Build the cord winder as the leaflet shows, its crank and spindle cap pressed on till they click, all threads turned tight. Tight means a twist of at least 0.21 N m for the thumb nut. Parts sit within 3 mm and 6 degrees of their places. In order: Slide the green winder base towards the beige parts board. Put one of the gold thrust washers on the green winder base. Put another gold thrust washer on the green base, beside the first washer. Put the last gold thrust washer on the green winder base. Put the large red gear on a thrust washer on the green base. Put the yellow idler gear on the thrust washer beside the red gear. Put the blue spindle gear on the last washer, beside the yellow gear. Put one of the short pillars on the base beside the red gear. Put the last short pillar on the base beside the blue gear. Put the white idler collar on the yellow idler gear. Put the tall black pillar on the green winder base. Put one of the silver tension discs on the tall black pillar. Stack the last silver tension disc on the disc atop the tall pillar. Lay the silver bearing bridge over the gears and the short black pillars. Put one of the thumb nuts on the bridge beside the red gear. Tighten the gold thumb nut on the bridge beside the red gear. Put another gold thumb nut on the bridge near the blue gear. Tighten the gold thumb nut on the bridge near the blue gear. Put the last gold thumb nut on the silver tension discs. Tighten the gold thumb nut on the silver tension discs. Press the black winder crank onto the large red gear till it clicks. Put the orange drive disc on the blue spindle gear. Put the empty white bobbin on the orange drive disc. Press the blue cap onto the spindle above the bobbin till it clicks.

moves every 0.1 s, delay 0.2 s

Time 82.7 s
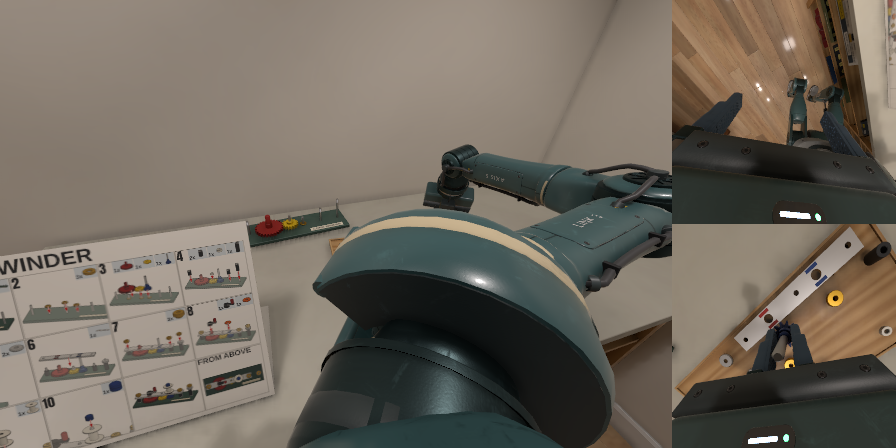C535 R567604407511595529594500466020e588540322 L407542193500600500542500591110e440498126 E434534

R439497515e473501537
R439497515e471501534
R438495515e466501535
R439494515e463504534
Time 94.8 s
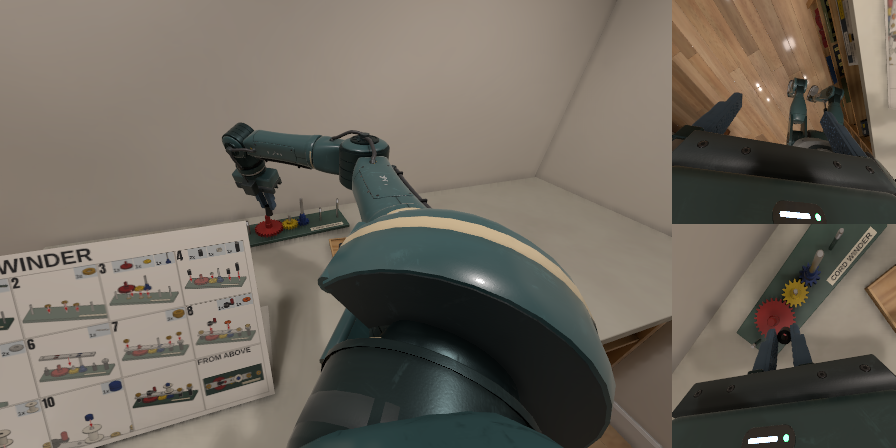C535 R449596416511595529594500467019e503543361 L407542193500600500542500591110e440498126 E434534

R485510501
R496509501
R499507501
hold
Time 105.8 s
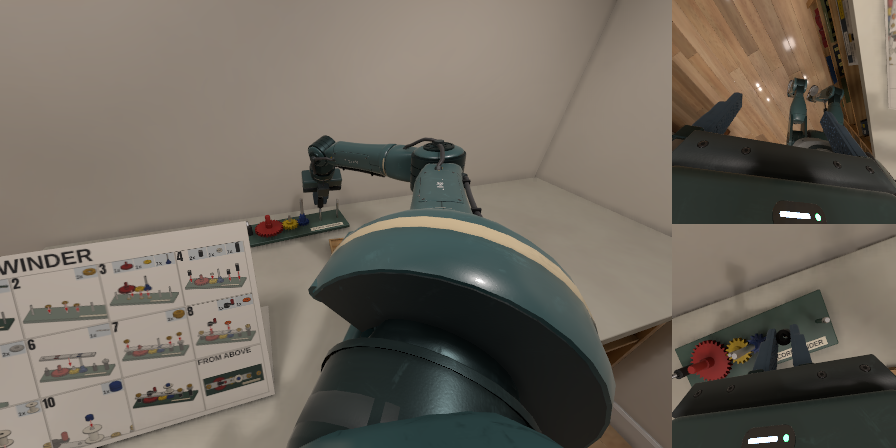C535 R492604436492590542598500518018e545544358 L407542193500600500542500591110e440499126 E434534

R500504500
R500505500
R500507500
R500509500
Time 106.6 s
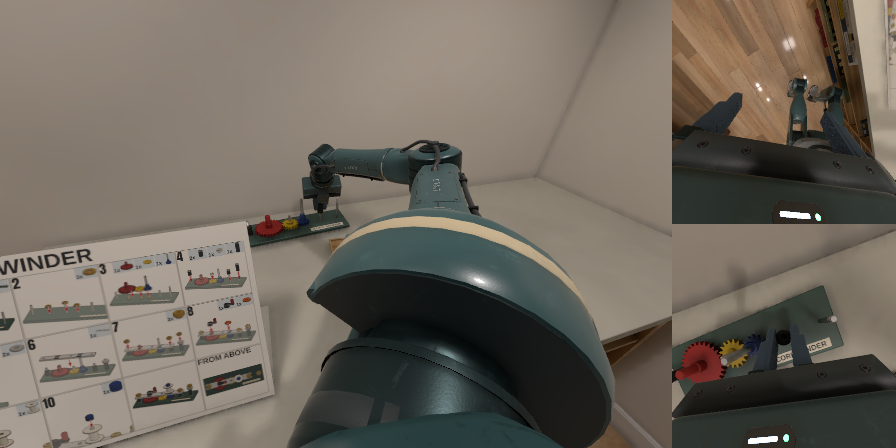C535 R491611436492590542598500518018e543545359 L407542193500600500542500591110e440499126 E434534

R500514500
R500507500
hold
hold
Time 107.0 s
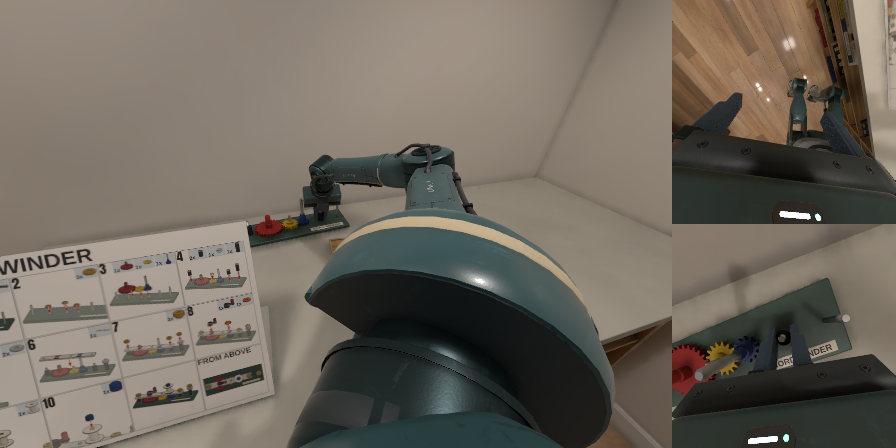C535 R492617436493591541598500518018e542546359 L407542193500600500542500591110e440499126 E434534

hold
R500500500500500500510
R500500500500500500509
hold
hold
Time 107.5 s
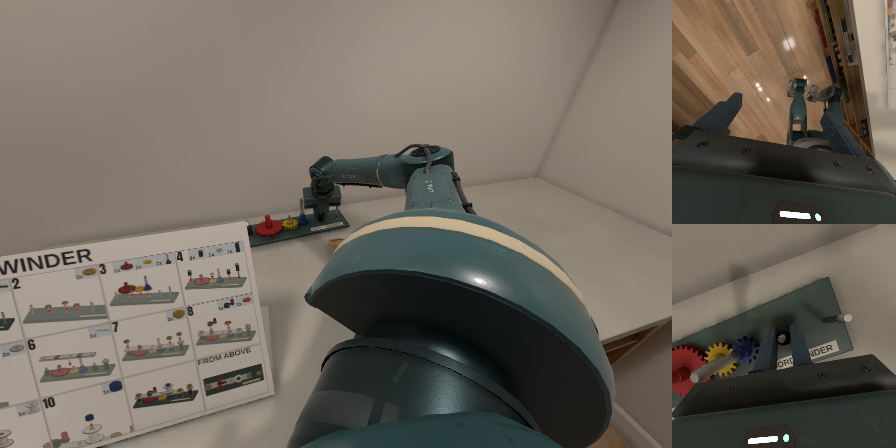C535 R491617436492591542598500518027e542546359 L407542193500600500542500591110e440499126 E434534

R501495500
R501484500
R500472500
R500461500
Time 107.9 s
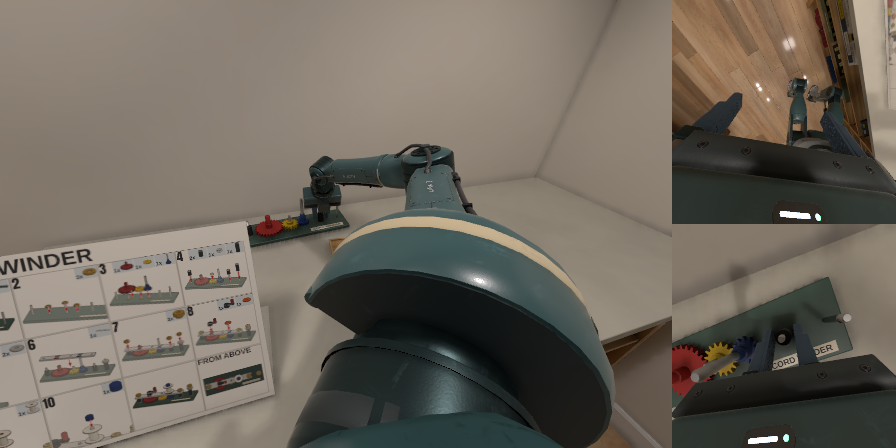C535 R492614436492591542598500518027e543546359 L407542193500600500542500591110e440499126 E434534

R506460498500498500500
R516467494500496500500
R528478488500493500504
R542491482499489499500e543499480
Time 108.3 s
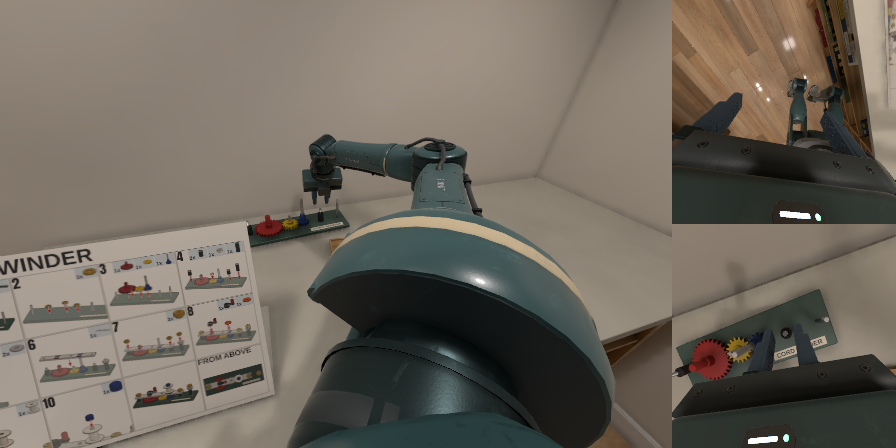C535 R494600435491591541598500520027e549543357 L407542193500600500542500591110e440499126 E434534

R551500477498487499500e548501473
R554506475498486499500e546501469
R555509475499485499500e543500465
R557511475499485499500e539502463
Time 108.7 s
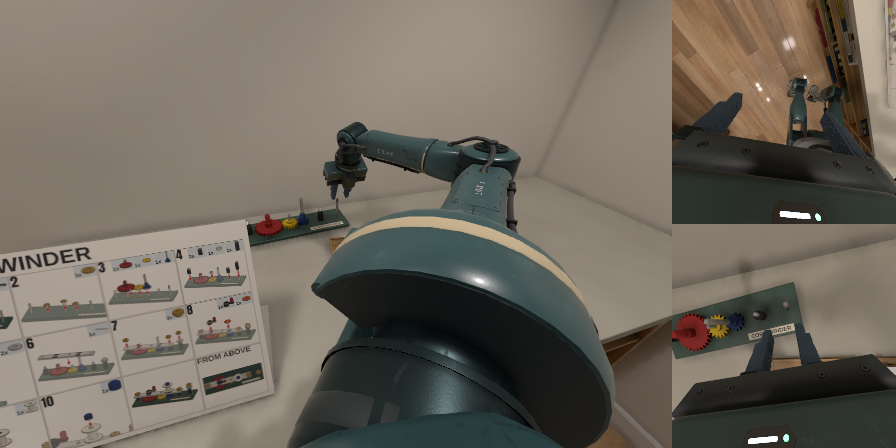C535 R515597424485592537592500539031e569543345 L407542193500600500542500591110e440498126 E434534

R556510474498485499500e533504463
R555510474498485499500e528505464
R556510475498485499500e523506466
R558509475498485499500e520506466
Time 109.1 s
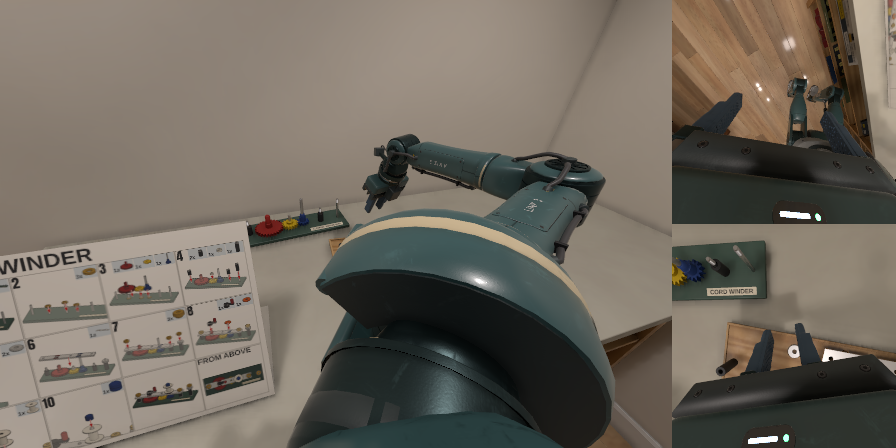C535 R540601412478592531581500559031e584544329 L407542193500600500542500591110e440498126 E434534

R557508475499485498500e516507469
R557508474499485498500e513508471
R556508474499485498500e510506475
R557508475499485498500e507506480
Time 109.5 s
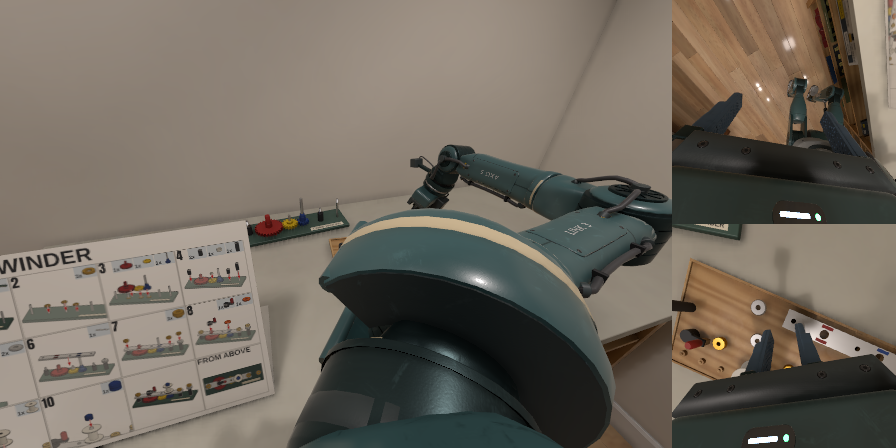C535 R562605402474593525568500574031e592548314 L407542193500600500542500591110e440498126 E434534

R557508475499485498500e505505485
R556508475499485498500e503504489
R556509474499486498500e502504494
R554509476499486498500e500503500
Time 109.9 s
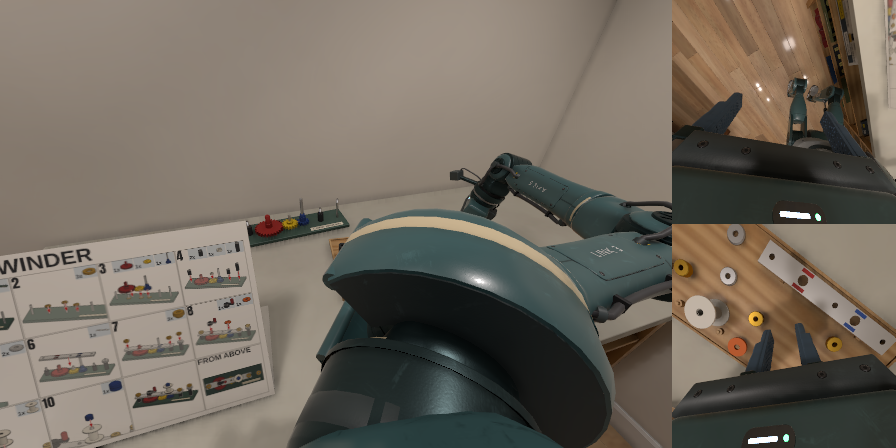C535 R587609389471594517549500587031e594550307 L407542193500600500542500591110e440498126 E434534

R546509479499488498500
R532510485500491499500
R520511491500494499500
R508509497
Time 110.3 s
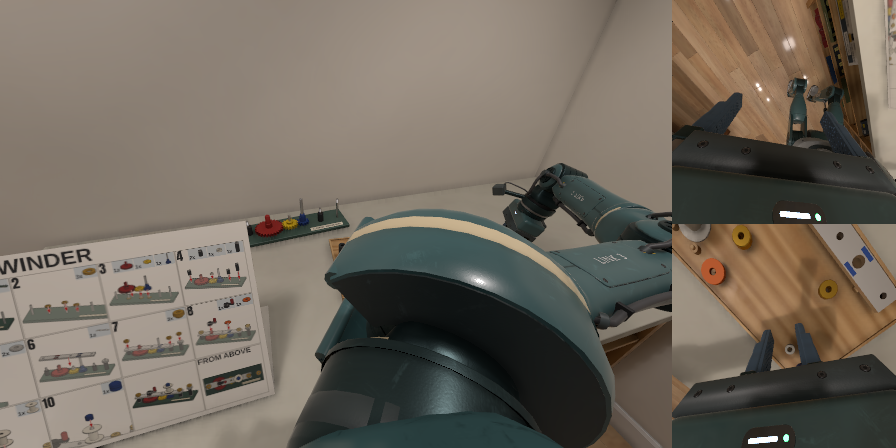C535 R609613379470595510532500595031e594552307 L407542193500600500542499591110e440499126 E434534

R502506500
hold
hold
hold
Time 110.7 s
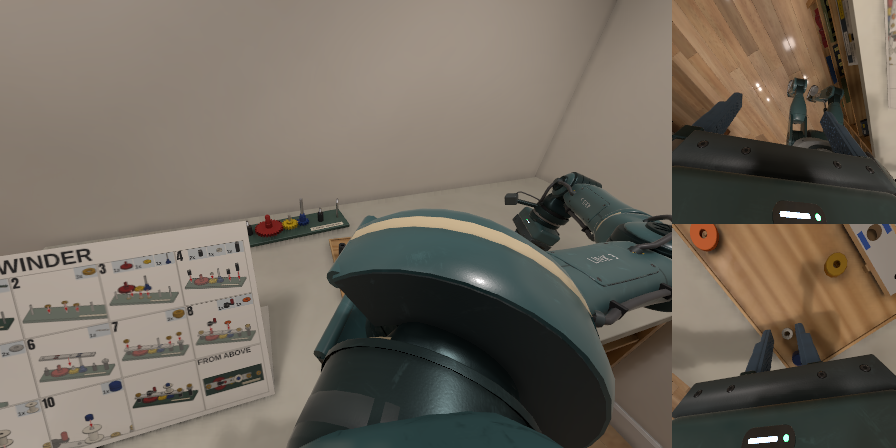C535 R613616377470595509528500596031e593553308 L407542193500600500542500591110e440498126 E434534

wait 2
R501503501
R501507501
R501511501
R501513500500500500493
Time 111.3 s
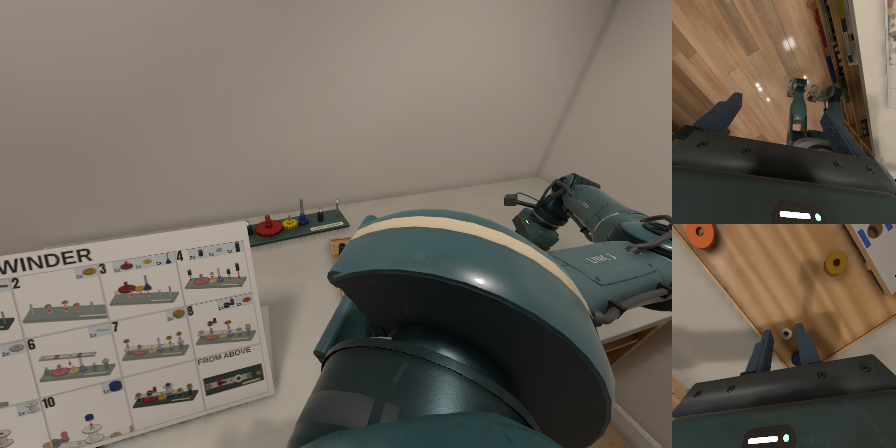C535 R613618378470595509528500596031e593554309 L407542193500600500542500591110e440498126 E434534

R501511500
R500507500500500500483
R500503500
hold
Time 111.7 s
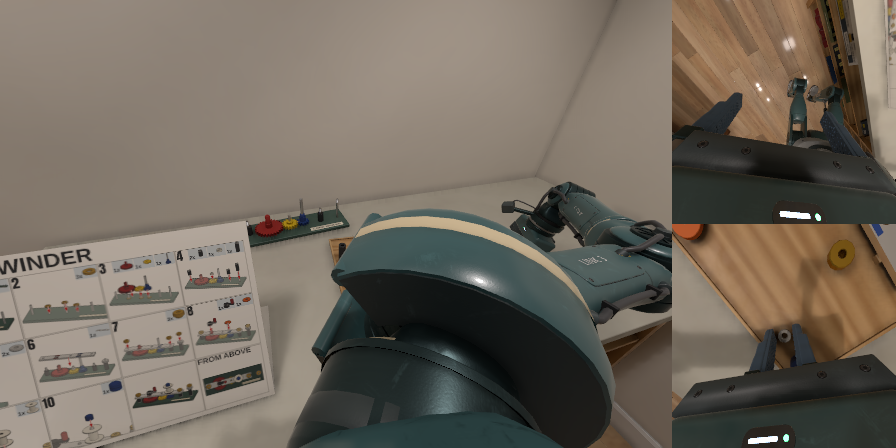C534 R613622378470595509528500596017e592556310 L407542193500600500542500591110e440498126 E434534

hold
R500500501
R500494500
R499486500
R494479501500502500500
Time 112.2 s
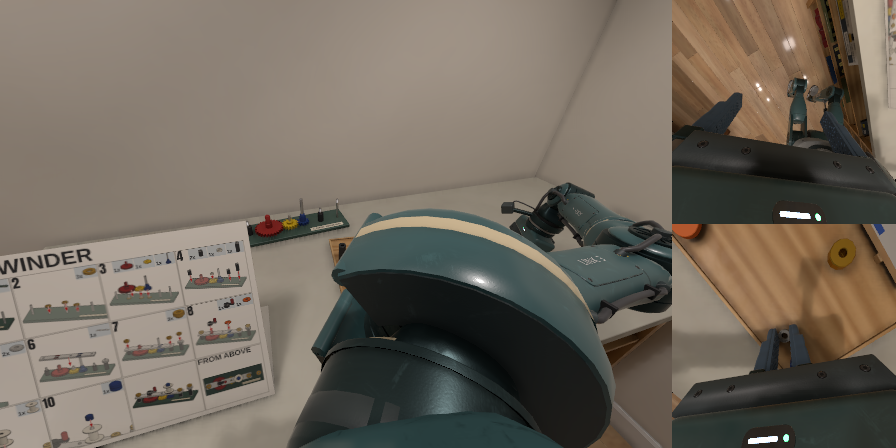C535 R613621378470595509528500596016e592555310 L407542193500600500542500591110e440498126 E434534

R488476503500503500500
R474479508500506500500
R459484513500509500500e504494492
R450489516500512500500e502498493
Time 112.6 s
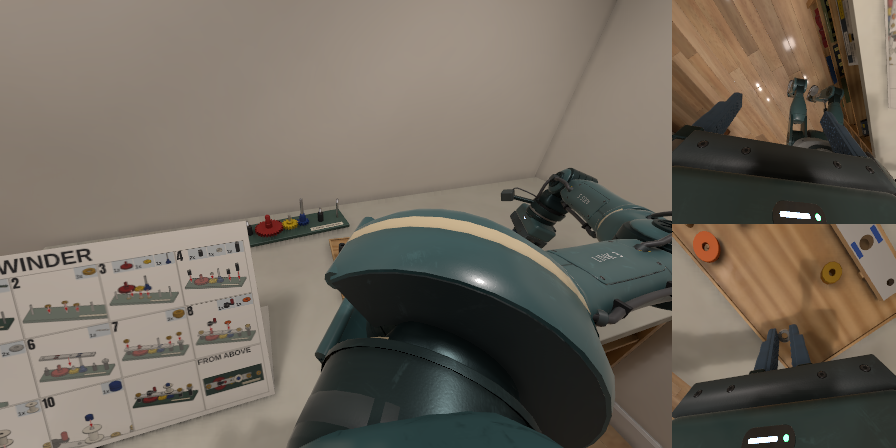C534 R604611381471595511535500594016e594550306 L407542193500600500542500591110e440498126 E434534

R445491518500513501500
R442492519500514501500
R441493518500514500500
R442493518500514500500e495494517
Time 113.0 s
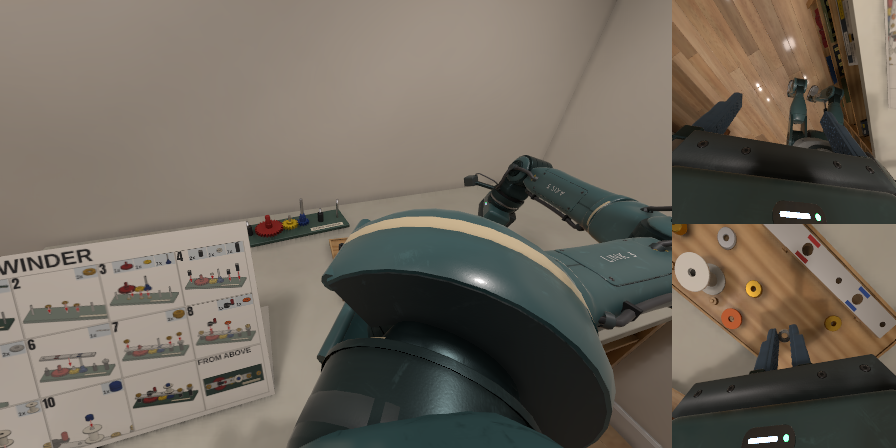C535 R583607388474595516551500586016e594548306 L407542193500600500542500591110e440498126 E434534

R442493518500514501500e493496521
R443492518500514501500e491491525
R442492518500514501500e487491530
R441492519500514501500e483493534
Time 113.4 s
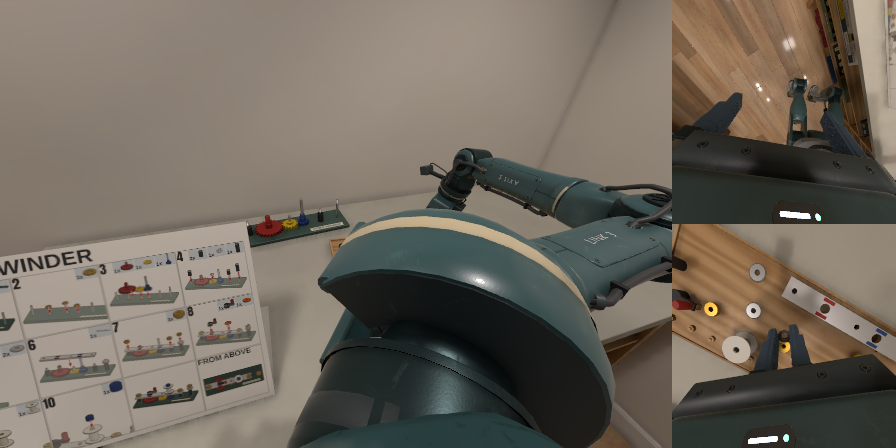C535 R557604397478595521568500573016e591544315 L407542193500600500542500591110e440499126 E434534

R443493518500514501500e480494535
R442492518500514500500e475495538
R443490518500514500500e472497537
R443488517500514501500e468500537
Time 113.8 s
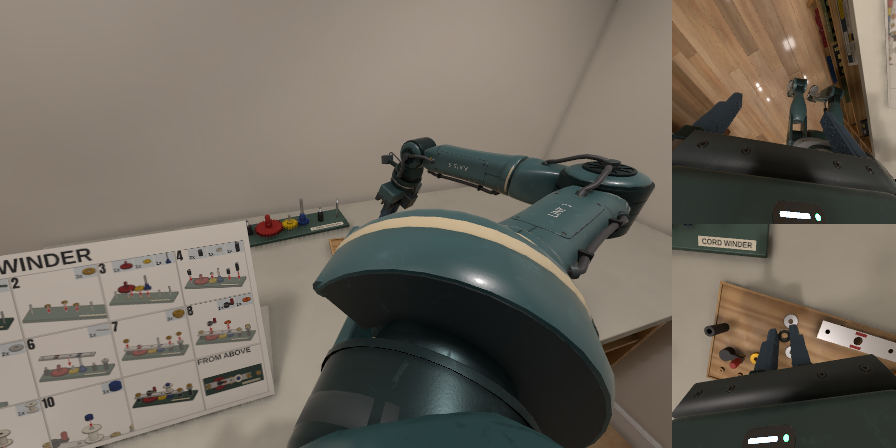C535 R531600406482595525582500557016e582541331 L407542193500600500542500591110e440498126 E434534

R444487517500514501500
R444487517500514500500
R444488517500514500500
R444491517500514500500
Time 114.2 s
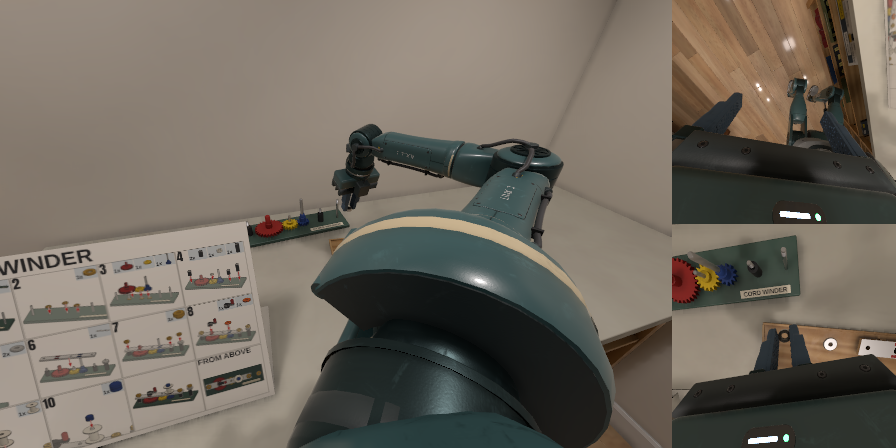C535 R506595414488595528592500539016e566541347 L407542193500600500542500591110e440499126 E434534

R444495517500514500500
R443499517501514500500
R446503517501513500500
R458510513500510500500
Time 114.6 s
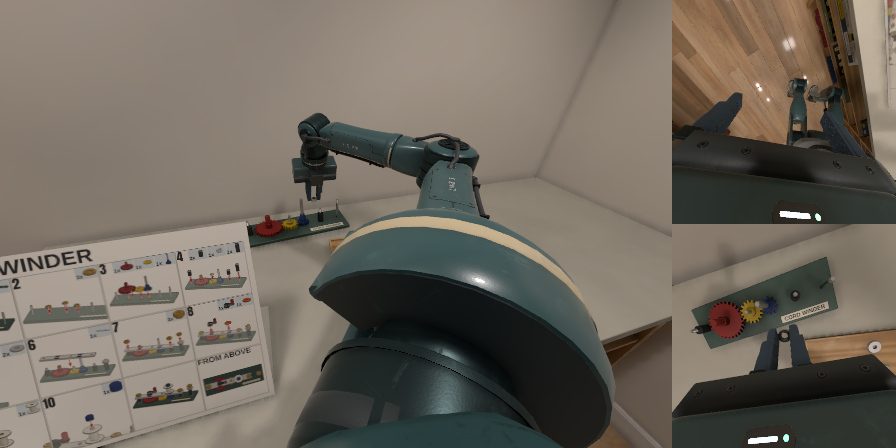C535 R478592423495595530599500516016e542544359 L407542193500600500542500591110e440499126 E434534

R470518509500507500500
R485525505
R495527502501501501500
R500523501
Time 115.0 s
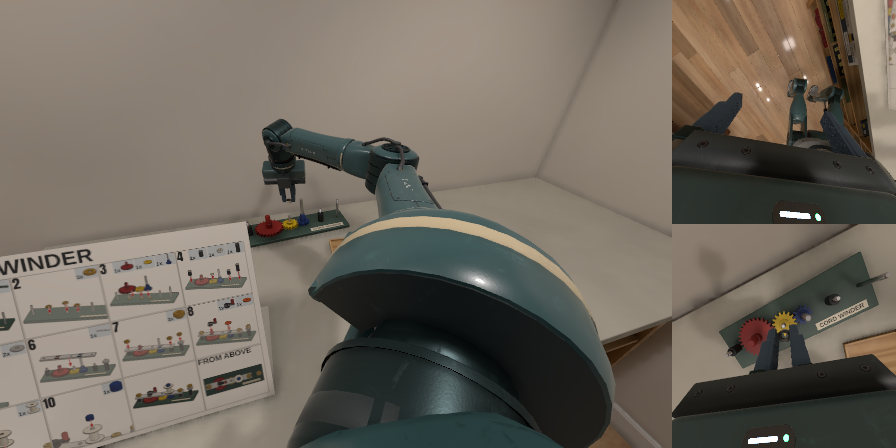C535 R467601427498595531600499507016e525547362 L407542193500600500542500591110e440499126 E434534

R500516500
R500510500
R500507500
hold
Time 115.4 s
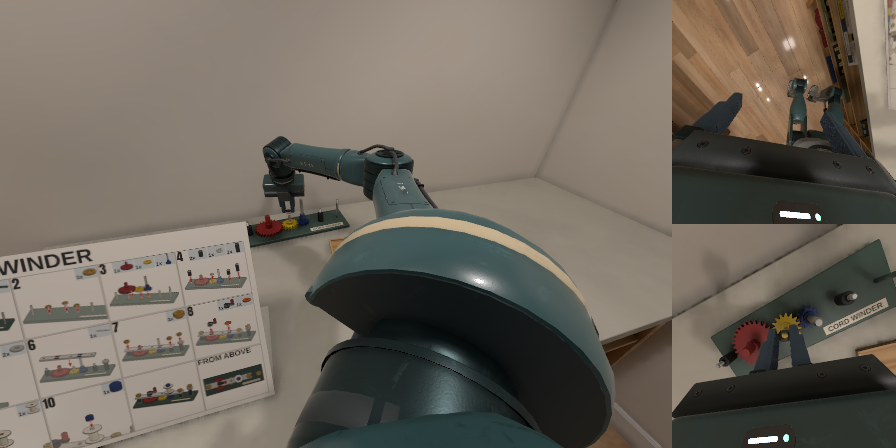C535 R467607427498595531600500506016e525549362 L407542193500600500542500591110e440499126 E434534

R500501500
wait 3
R500500501
R500501502
R499502502
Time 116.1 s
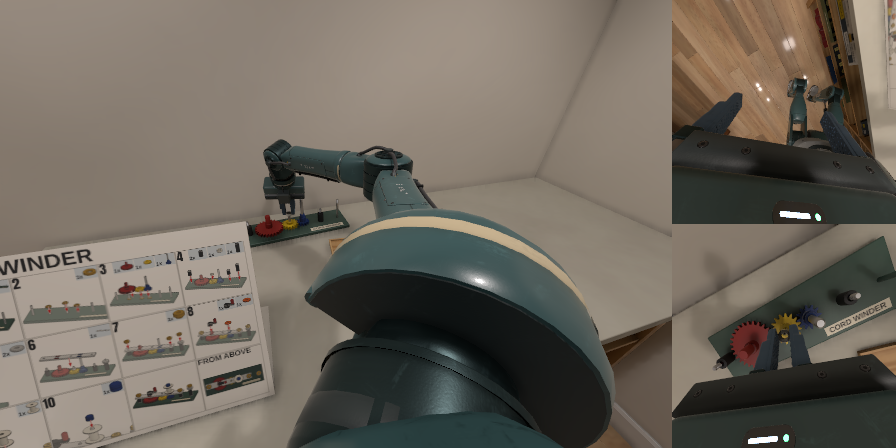C535 R467608427498595531600500507016e525549362 L407542193500600500542500591110e440499126 E434534

R500503501
R500504500
R500504500
R500504500
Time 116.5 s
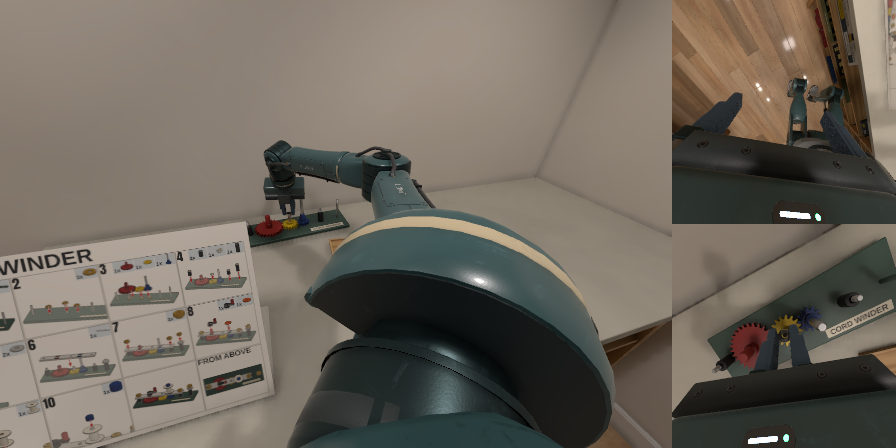C535 R467609428498595531600500507016e524550362 L407542193500600500542500591110e440499126 E434534

R500505500
R500507500
R500508500
R500509500
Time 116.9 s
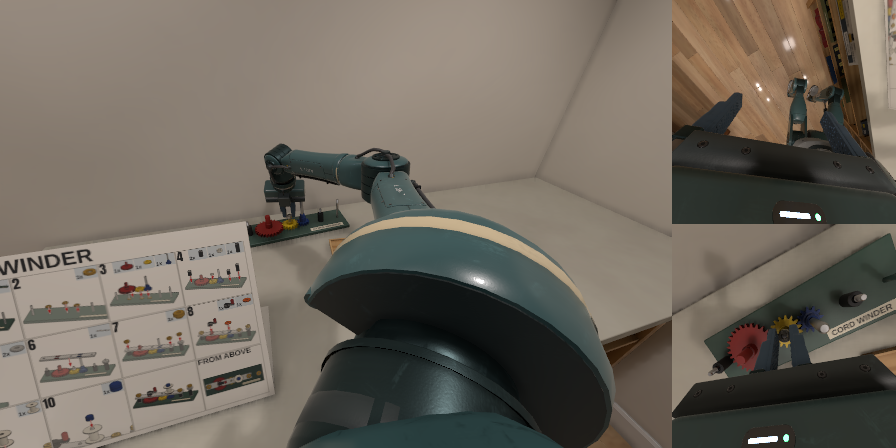C535 R467611428498595531600500507016e524550362 L407542193500600500542500591110e440499126 E434534

R501508500
R500504500
hold
R500502500
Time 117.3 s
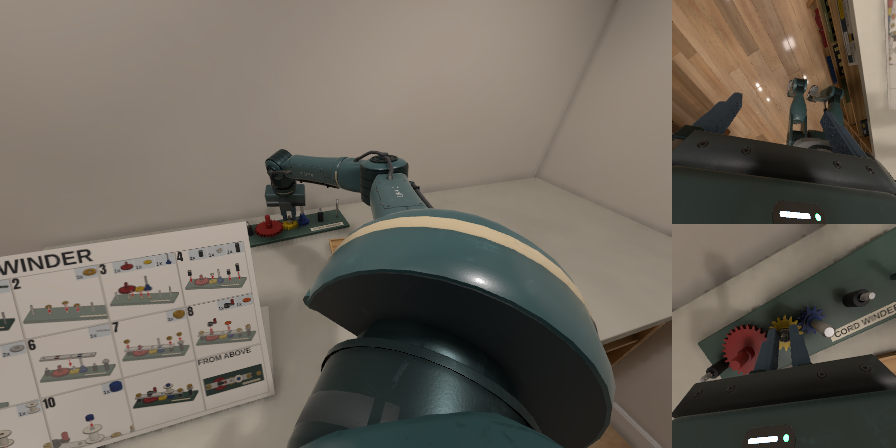C534 R467614428498595532600500507016e523551362 L407542193500600500542500591110e440499126 E434534

hold
hold
R500502500499500500510
R500502500499500500509
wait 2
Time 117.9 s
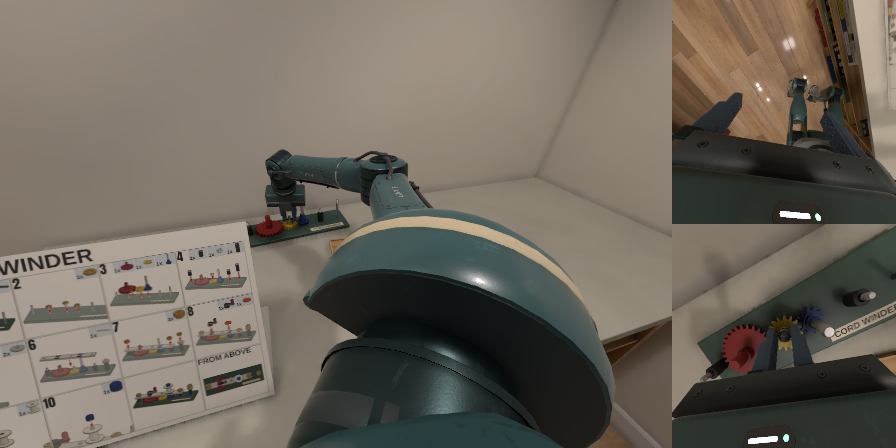C535 R467614428498595531600500506025e523551362 L407542193500600500542500591110e440499126 E434534

R500494500
R500484500
R500472500
R501462500e502486502
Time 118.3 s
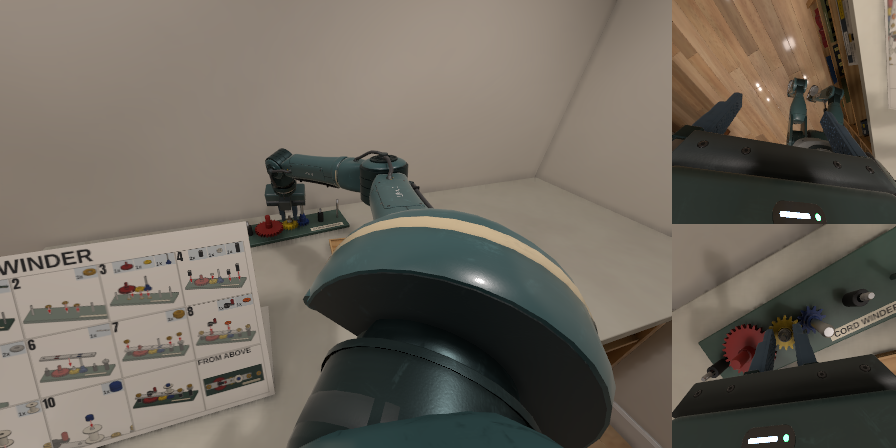C535 R467611428498595531600500507025e524551362 L407542193500600500542500591110e440499126 E434534

R503458498
R507461493
R516473485501500499508
R527487474
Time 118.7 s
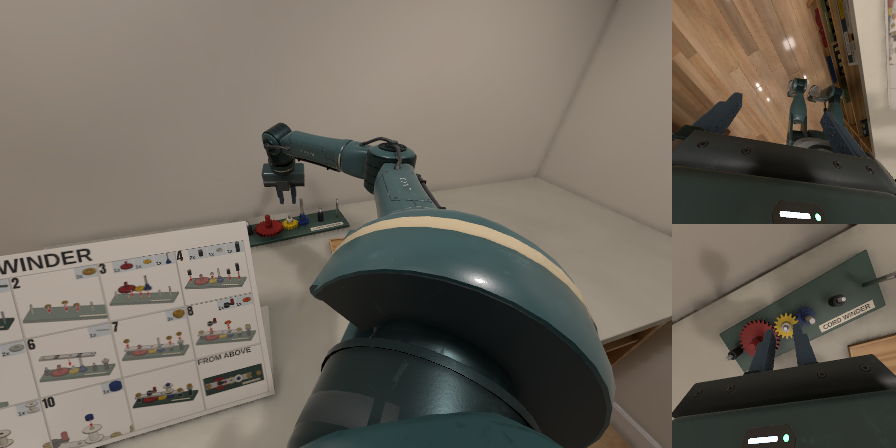C535 R468594426497595531600501506025e527545362 L407542193500600500542500591110e440498126 E434534

R536499466500499500500
R541508462
R542515460
R541519459500499500500
